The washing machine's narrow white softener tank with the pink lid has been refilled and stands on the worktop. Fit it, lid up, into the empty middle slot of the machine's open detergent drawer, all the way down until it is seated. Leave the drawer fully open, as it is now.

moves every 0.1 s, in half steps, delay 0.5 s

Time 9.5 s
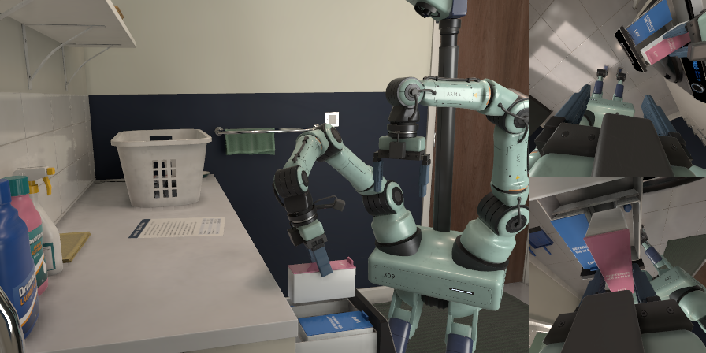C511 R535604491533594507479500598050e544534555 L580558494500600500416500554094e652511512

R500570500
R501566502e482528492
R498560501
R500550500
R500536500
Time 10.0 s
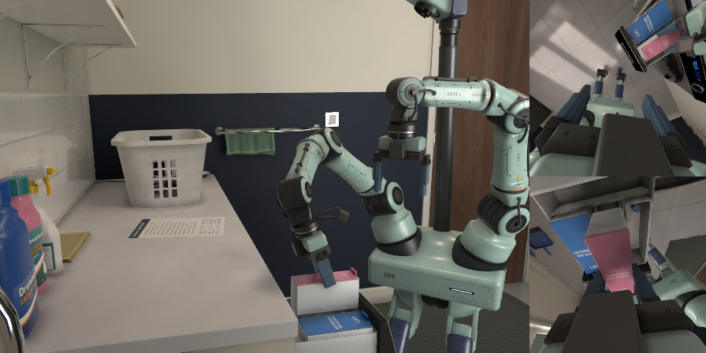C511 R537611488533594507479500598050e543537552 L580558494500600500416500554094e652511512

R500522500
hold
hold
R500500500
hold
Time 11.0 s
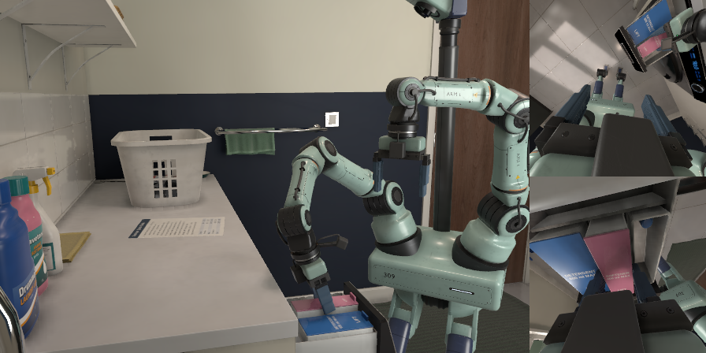C511 R537626489533594507479500598050e539543550 L580558494500600500416500554094e652511512

hold
hold
R500492500
R500478500
R500450500
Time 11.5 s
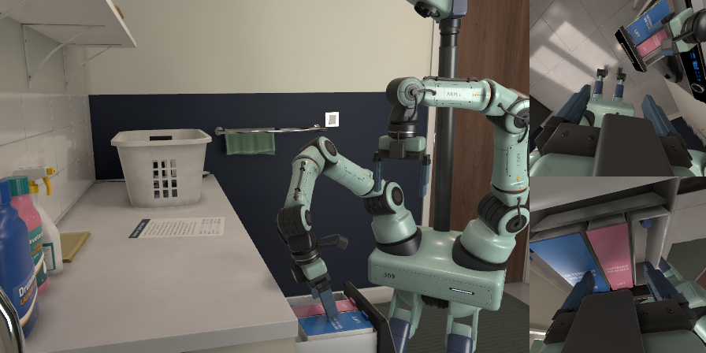C511 R537626488533594507479500598090e539543550 L581558494500600500416500554094e652511512

R500418500
R500394500
R500378500
R502384499
R502402499
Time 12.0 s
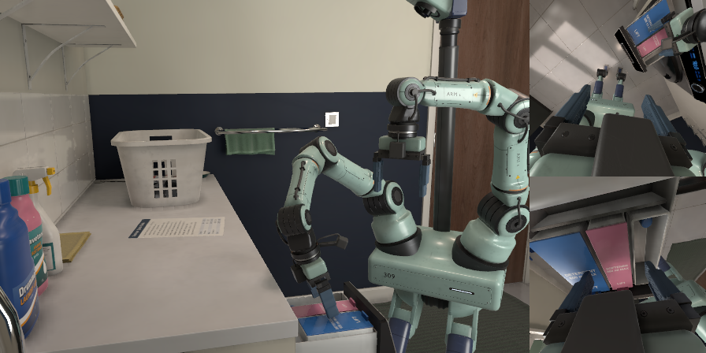C511 R537626489533594507479500598094e540543550 L580558494500600500416500554094e652511512

R501432502
R501460502
hold
hold
hold
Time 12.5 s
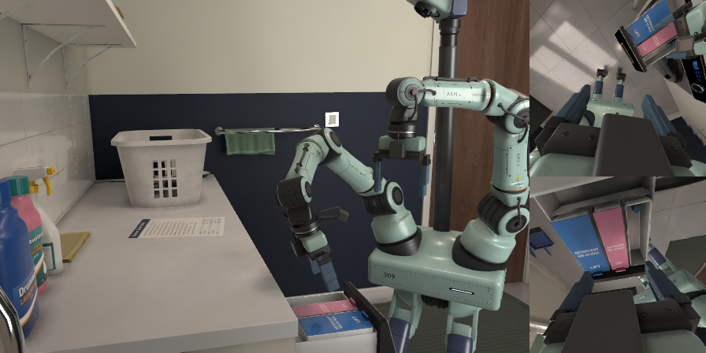C511 R537608488533594507479500598094e543536553 L580558494500600500416500554094e652511512

hold
hold
hold
hold
hold
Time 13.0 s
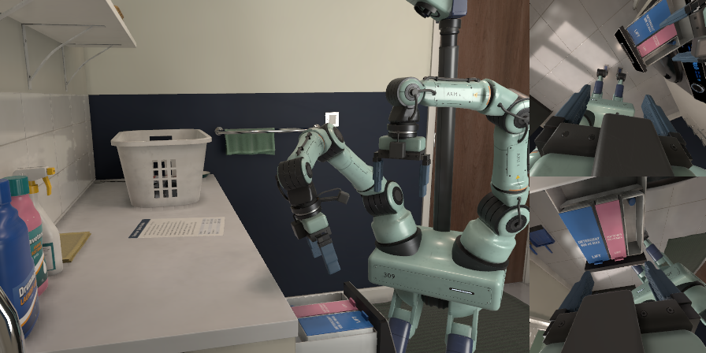C511 R537599489533594507479500598094e545534554 L580558494500600500416500554094e652511512

hold
hold
hold
hold
hold
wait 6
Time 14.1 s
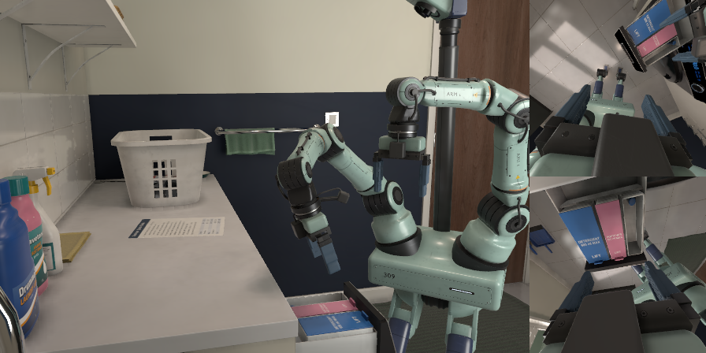C511 R537599489533594507479500598094e545534554 L580558494500600500416500554094e652511512

hold
hold
hold
hold
hold
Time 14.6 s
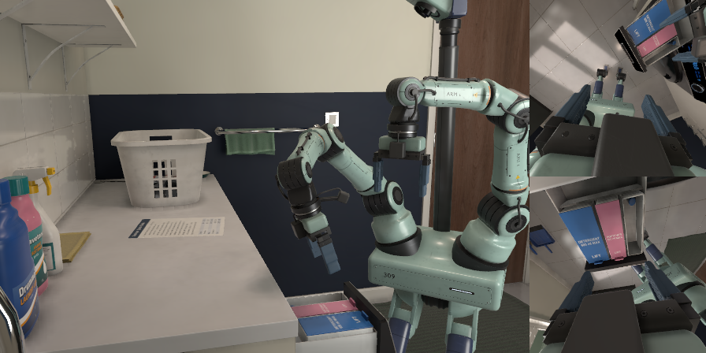C511 R537599489533594507479500598094e545534554 L580558494500600500416500554094e652511512

done
